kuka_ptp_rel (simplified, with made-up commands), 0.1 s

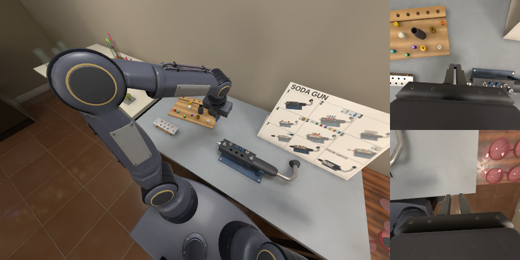R joints -11 -15 -33 108 -27 79 -17, 267 -420 182, 0 0 -100, -1 -100 0, 20. L joints -30 8 -13 110 -28 53 29, 433 171 161, 29 0 -96, 0 -100 0, 6. Torso joints 496. Base. Head 33 54. Camera 33 39 620, 49 31 -81, 54 -84 0

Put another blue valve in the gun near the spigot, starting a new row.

L: PTP_REL {A1 -2.57, A2 -0.38, A3 1.63, A4 1.16, A5 -0.68, A6 1.18, A7 4.44}
L: GRIP(0.0)
